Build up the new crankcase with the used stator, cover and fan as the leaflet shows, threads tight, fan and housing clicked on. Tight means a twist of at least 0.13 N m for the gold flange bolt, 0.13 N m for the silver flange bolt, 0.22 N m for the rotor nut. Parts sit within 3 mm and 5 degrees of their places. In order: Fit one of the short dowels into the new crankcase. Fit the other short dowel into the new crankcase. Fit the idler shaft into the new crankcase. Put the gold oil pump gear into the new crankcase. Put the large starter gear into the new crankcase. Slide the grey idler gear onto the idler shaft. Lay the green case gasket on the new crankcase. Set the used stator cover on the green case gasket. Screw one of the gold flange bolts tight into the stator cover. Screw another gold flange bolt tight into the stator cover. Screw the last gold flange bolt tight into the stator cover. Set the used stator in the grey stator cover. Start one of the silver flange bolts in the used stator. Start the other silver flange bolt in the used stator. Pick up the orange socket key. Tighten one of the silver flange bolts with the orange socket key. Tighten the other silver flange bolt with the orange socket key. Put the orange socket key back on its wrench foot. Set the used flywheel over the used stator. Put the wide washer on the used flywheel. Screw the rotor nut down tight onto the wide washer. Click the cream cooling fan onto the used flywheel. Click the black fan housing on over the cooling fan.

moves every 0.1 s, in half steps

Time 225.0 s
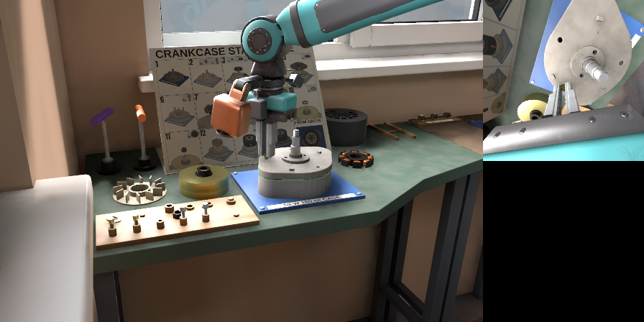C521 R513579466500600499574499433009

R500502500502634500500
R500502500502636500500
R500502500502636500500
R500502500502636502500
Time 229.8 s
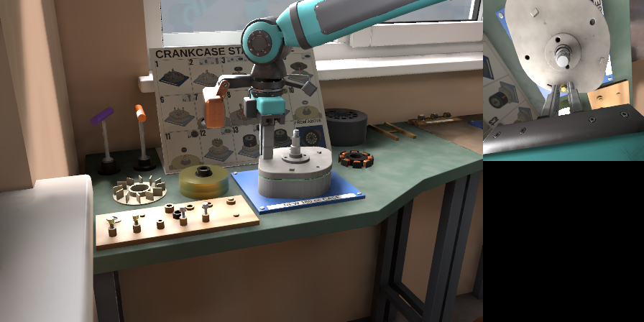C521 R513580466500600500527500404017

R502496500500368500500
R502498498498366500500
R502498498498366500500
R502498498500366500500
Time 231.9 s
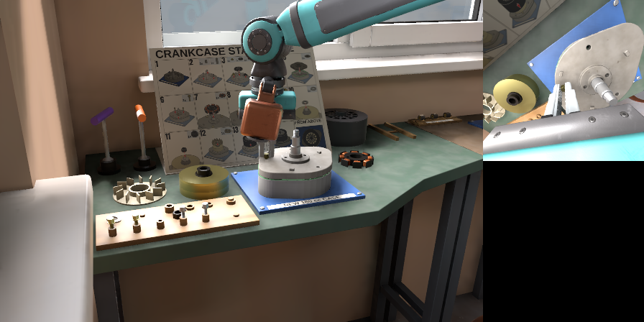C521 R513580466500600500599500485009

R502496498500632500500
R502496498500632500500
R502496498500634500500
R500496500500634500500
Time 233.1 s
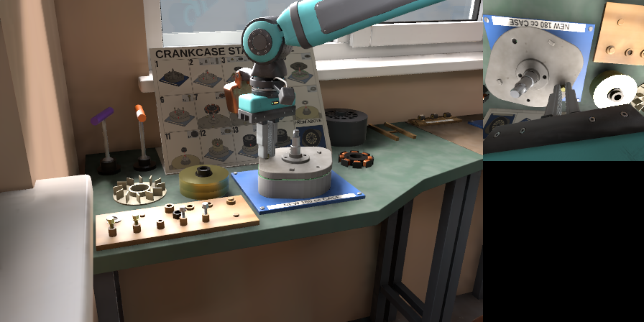C521 R513580466500600499412500453009

R500496502502634500500
R500496502502634500500
R502496502502634500500
R502496502502634500500
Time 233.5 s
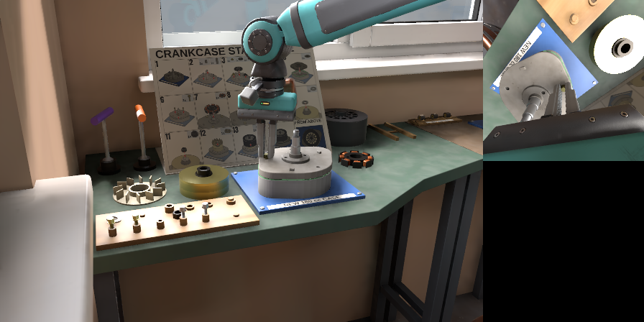C521 R513580466500600500406500534009

R502496502500632498500
R502496502500632498500
R504496501500634498500
R504496501500628498500
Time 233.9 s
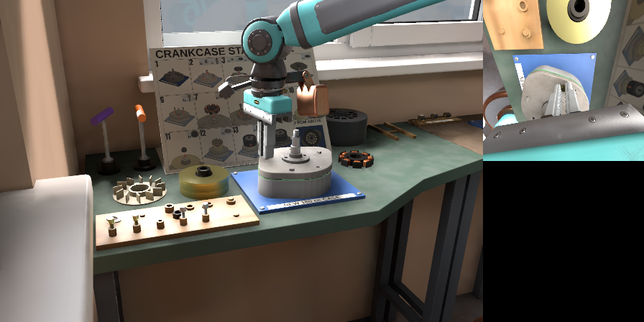C521 R513580466500600500461500592009

R504496501500618498500
R504496501500590498500
R504496501500552500500
hold
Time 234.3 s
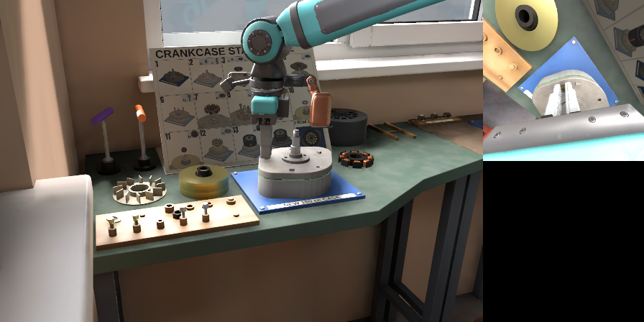C521 R513580466500600500520500598009

hold
hold
R504496499500498498510
R504496499500498498508
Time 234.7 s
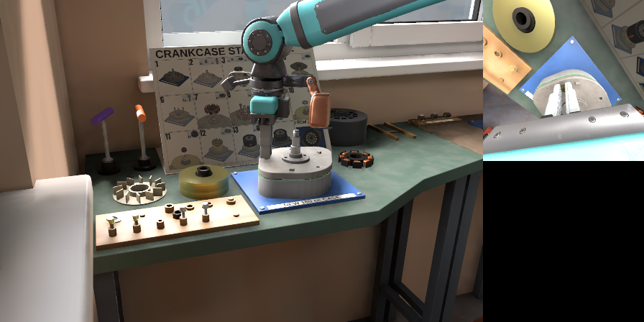C521 R513580466500600500522500598009

hold
hold
R502498500500496500500
R502498500500472500500
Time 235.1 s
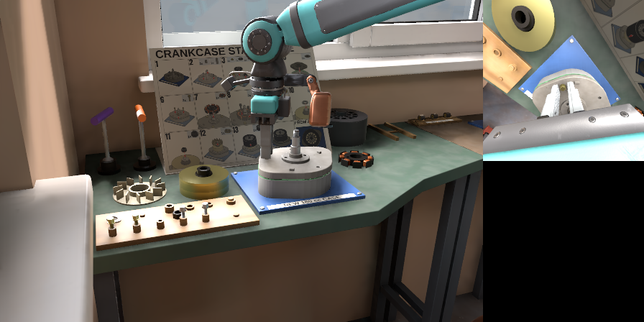C521 R513580466500600500521500598017

R502496500500442502500
R500496498500408502500
R502496498500384500500
R502498498502372500500
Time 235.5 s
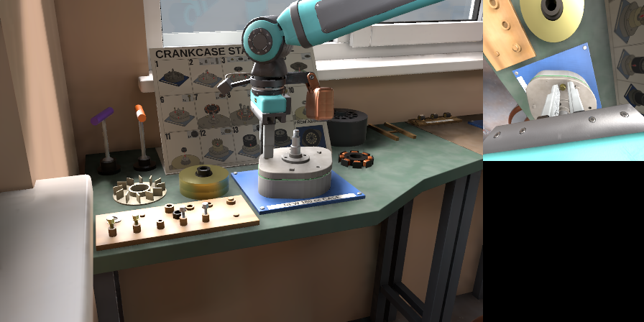C521 R513580466500600499472501596017

R502498498502366500500
R502498498500366502500
R502498498500366500500
R502498500500366500500
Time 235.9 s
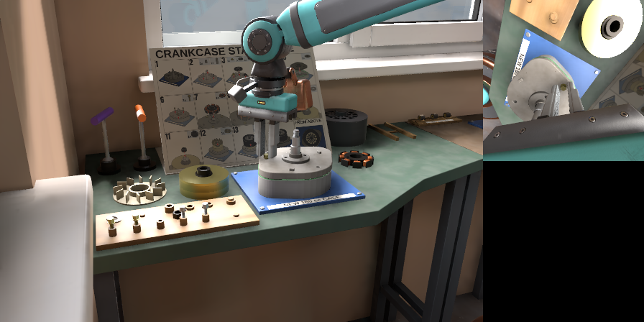C521 R513580466500600500410500544017

R502498500500366500500
R502496500500366502500
R502496498500368502500
R502496498500368502500
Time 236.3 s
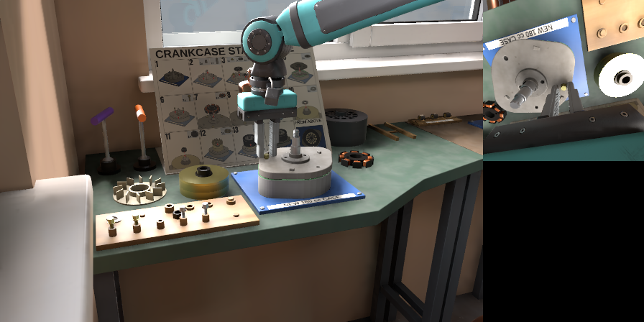C521 R513580466500600500407500463017

R502498498500366500500
R502498500500366500500
R502498500500366500500
R502496500500368502500
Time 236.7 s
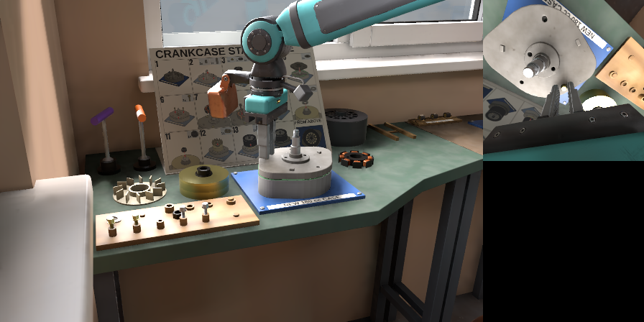C521 R513580466501600500465500406017

R502496498500366502500
R502498498500366500500
R502498498500366500500
R500498500500368500500
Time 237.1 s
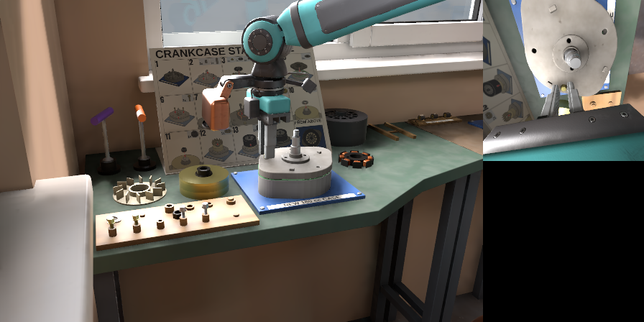C521 R513580466500600500546500411017

R502498500500368500500
R502498500500366500500
R502498498500368498500
R502496498500384498500
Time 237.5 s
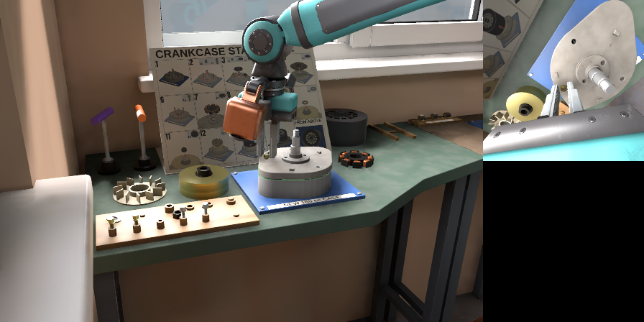C521 R513580466500600500597500474017

R500498498500404498500
R502498500500428500500
R502500500500446500500
R502498500500468500500
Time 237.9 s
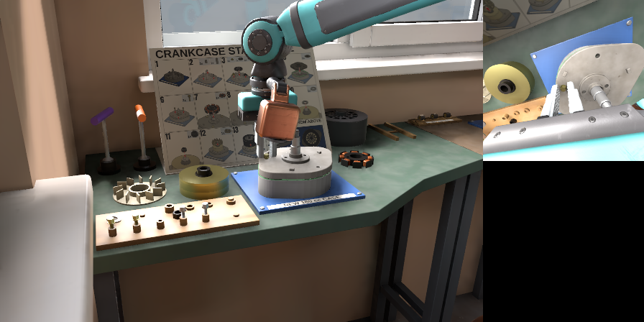C521 R513580466500600500597500525017

hold
hold
R502498498500500500483
hold
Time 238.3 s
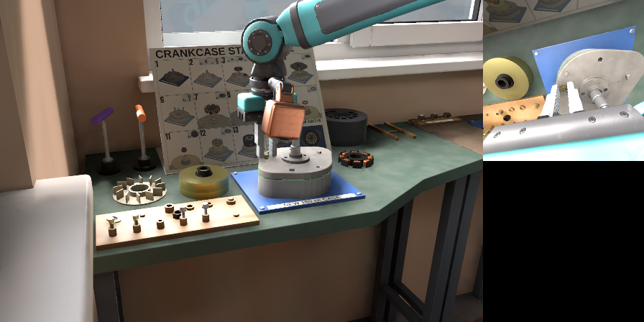C521 R513580466500600500595500531015

hold
hold
R502498498500506500500
R502498498500536500500
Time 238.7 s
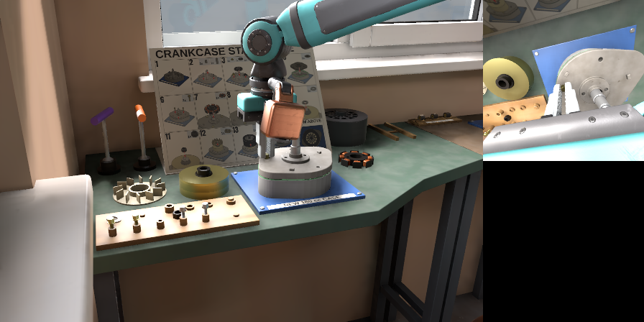C521 R513580466500600500596500529009

R502498498500572500500
R502496498500606500500
R502496498500622500500
R502496498500630500500
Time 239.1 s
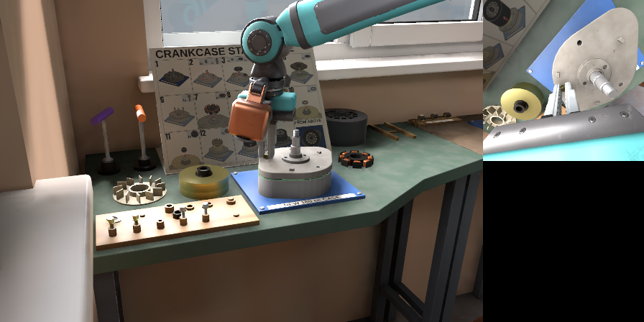C521 R513580466501600500594499465009

R502496500500632502500
R502496500500634502500
R502496500500634502500
R500496500500634500500
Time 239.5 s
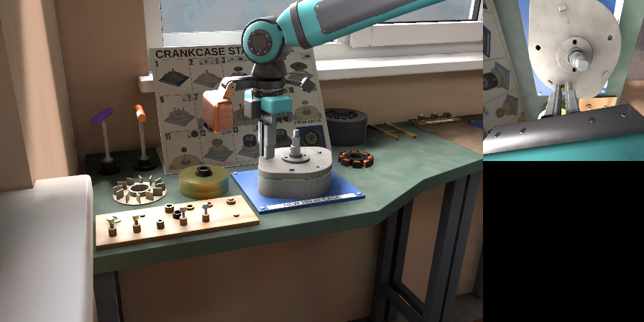C521 R513580466500600499537499407009

R500496500502634500500
R500496500502634500500
R500496500502634502500
R500496500502634502500
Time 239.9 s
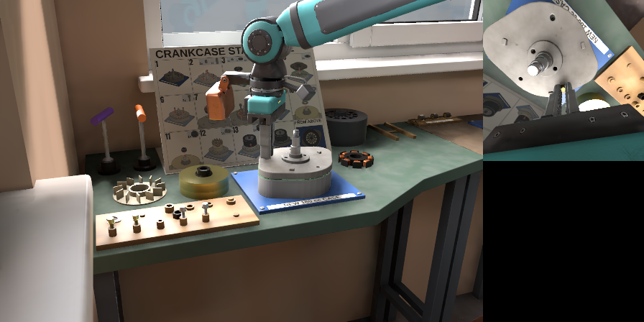C521 R513580466500600499456499410009

R500496500502634500500
R500496502502632500500
R500496502502632500500
R500496502502634500500
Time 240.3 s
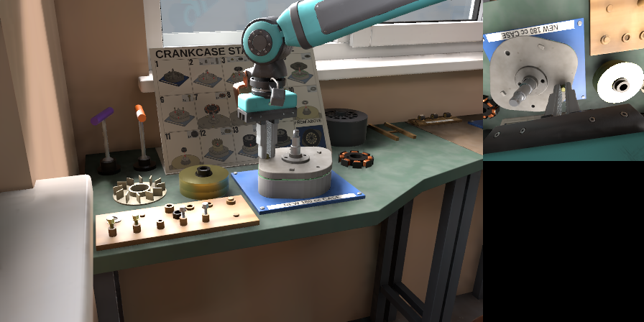C521 R513580466500600499404500472009

R500496502502634500500
R502496502502634500500
R502496502502634498500
R502496502502634498500
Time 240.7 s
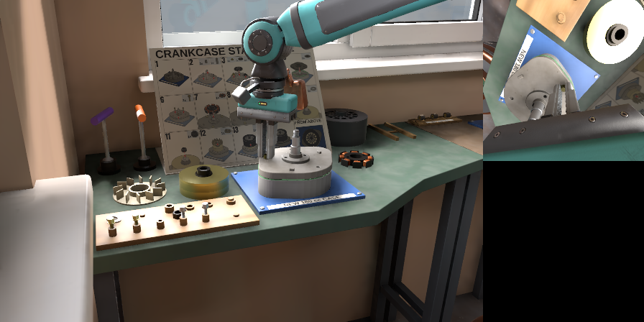C521 R513580466499600500415500553009

R502496502500632498500
R502496502500632500500
R504496501500632500500
R504496501500624498500
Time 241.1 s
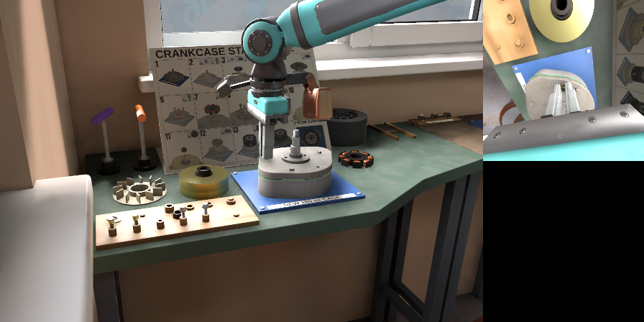C521 R513580466499600500481500598009

R504496501500608498500
R504496501500570498500
R504496499500534500500
hold
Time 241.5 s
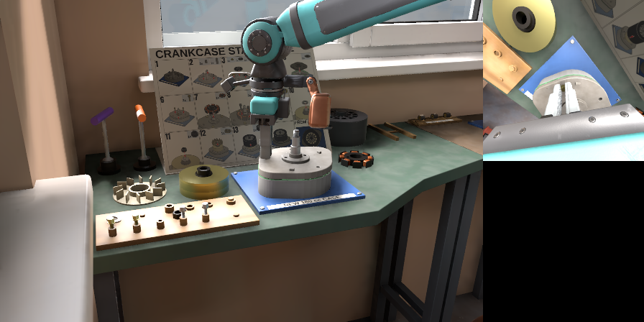C521 R513580466500600500521500598009

hold
hold
R504496499500498500510
R504496499500498500508
hold
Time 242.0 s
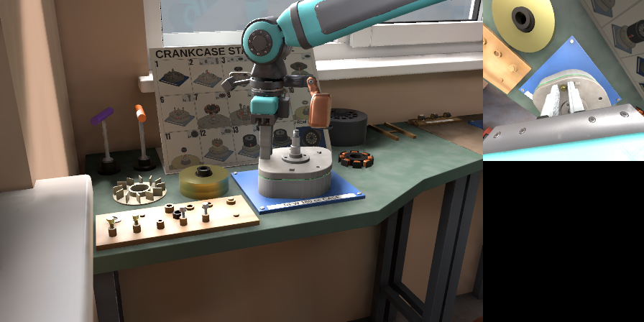C521 R513580466500600500521500598017

hold
R502498500500484500500
R502498500500458500500
R502496500500424500500
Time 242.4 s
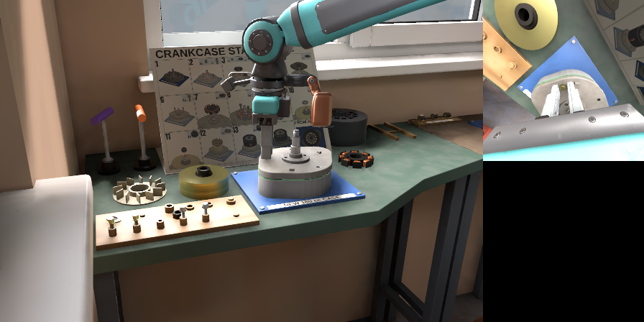C521 R513580466500600500512500599017

R500498498500396500500
R500498498502376500500
R502498498502368500500
R502496498502366500500
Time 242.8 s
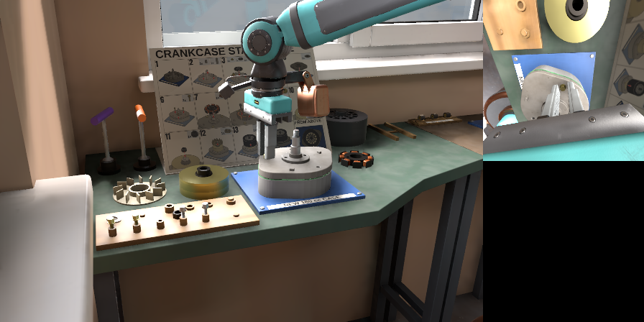C521 R513580466500600500444500583017

R502496498500366500500
R502498500500366500500
R502498500500366500500
R502498500500368502500
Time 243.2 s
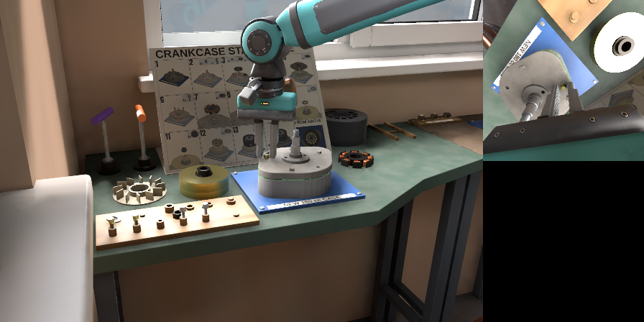C521 R513580466501600500401501514017

R502496498500368502500
R502496498500368502500
R502496498500366500500
R502498500500366500500
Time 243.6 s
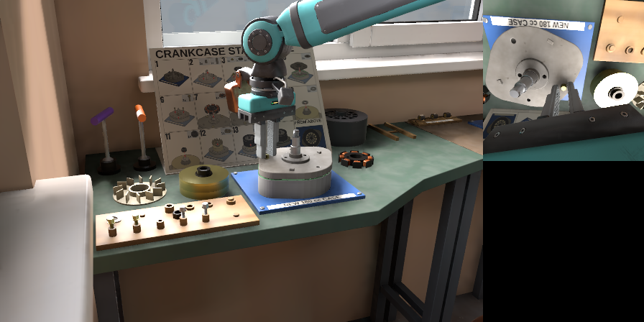C521 R513580466500600500423500437017

R502498500500366500500
R502498500500366500500
R502496498500366500500
R502498498500366500500
